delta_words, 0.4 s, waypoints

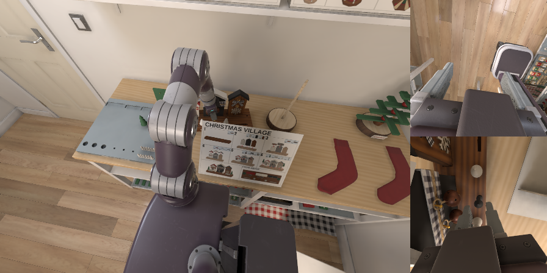R 45 701 555, 22 97 6, 21 2 -98, 29. L -433 624 -452, 0 100 0, 17 0 98, 94. Base. Head -80 59. Camera 833, 0 86 52, 100 0 0

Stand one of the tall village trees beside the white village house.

R left 161 up 18 away 5 tipaway 1 ccw 15 tipright 3 open 17 L right 0 B500500500
